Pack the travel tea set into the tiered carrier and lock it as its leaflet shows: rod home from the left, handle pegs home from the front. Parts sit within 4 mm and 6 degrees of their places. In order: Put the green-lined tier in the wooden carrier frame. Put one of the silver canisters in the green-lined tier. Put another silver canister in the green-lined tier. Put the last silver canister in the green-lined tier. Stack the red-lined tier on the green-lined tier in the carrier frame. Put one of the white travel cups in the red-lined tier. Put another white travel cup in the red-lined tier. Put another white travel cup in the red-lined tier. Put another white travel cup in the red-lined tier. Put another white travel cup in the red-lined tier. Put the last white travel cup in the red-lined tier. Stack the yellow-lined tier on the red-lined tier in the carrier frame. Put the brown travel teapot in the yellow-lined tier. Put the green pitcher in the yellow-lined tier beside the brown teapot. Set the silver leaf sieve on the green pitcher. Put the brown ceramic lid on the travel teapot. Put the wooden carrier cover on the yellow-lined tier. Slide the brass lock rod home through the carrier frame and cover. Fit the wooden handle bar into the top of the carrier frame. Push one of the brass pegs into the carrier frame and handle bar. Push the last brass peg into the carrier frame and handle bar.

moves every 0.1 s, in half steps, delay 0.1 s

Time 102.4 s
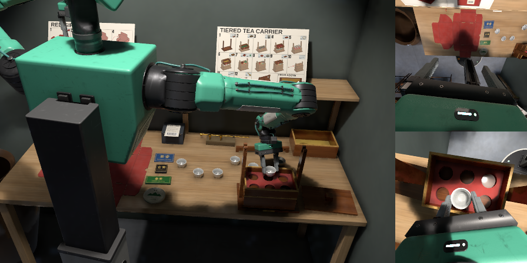C534 R578741534511589455403498474048e579628491 L383607577501600500597500477110e294577558

R494520503
R494524503501500498500
R497520501
R498518499
R498516499
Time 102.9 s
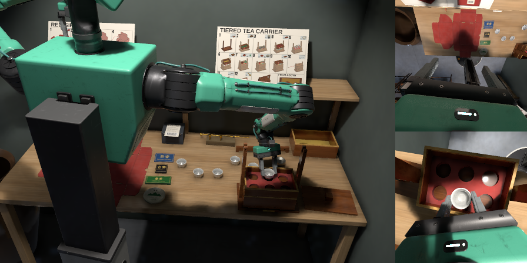C534 R577746535512589456403500474048e577632494 L383607577501600500597500477110e294577558

R496508498
R497502496
R499498497
hold
R499498497500500500515
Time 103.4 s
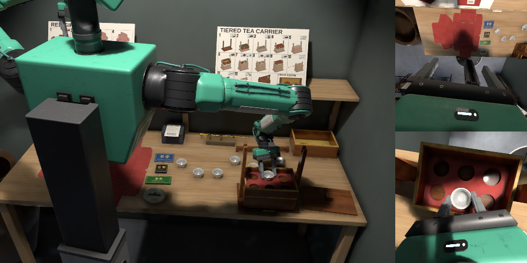C534 R577748535512589456404500474048e577632495 L383607577501600500597500477110e294577558

R499498497500500500506
hold
hold
R498494499
R498470499
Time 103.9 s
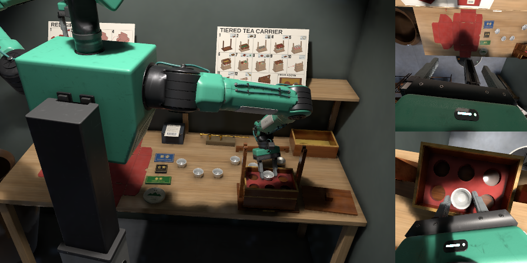C534 R577747535512589456404500474054e577632494 L383607577501600500597500477110e294577558

R496446503500500500520
R475438516500504500500
R450448534499510502500
R422470556500514504500
R405494567498516504500e470516573
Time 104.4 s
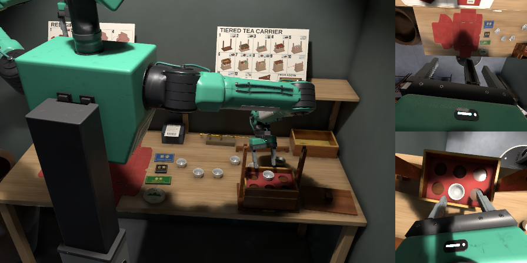C534 R565736544507589455402498481074e578628496 L383607577501600500597500477110e294577558

R397514570499516502500
R395526564500518500500
R395540548501518498500
R398548538501518498500 L498498495
R399550532501520498500
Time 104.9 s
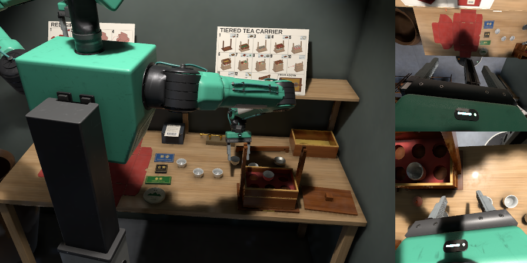C534 R540744558501589454400499496074e566638515 L382607577501600500597500477110e294577558

R402548531501518498500
R422538526503514499500
R446526516503510499500
R474512506
R491502500500502500500
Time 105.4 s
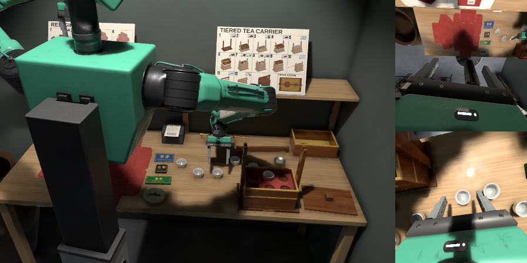C534 R522753564497589454400500508074e555647523 L382607578501600500597499477110e294577558

hold
hold
hold
hold
hold
hold
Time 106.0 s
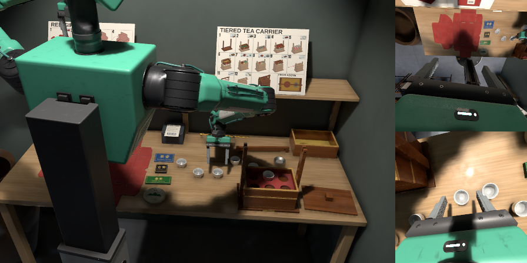C534 R522753564496589454400500508074e555647523 L382607577501600500597499477110e294577558

R503520495
R505544496
R505552496501500503500
R502548496
R501544498
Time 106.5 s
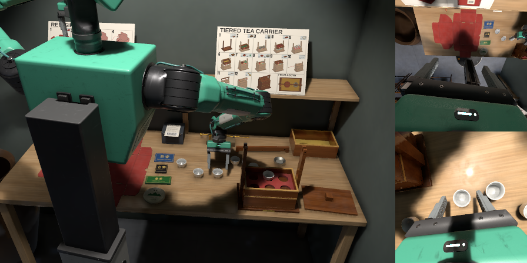C534 R523763564495589454400499508074e551653524 L382607577501600500597500477110e294577558

R499536497
R499520497
hold
hold
R501498498500500500470
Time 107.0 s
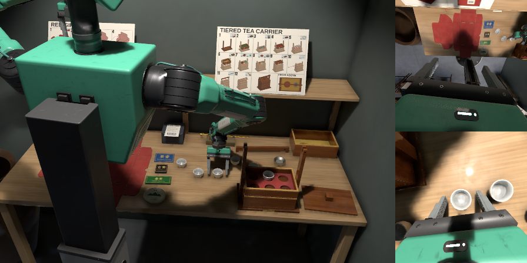C534 R523769563495589455400499508074e548656524 L382607577501600500597500477110e294577558

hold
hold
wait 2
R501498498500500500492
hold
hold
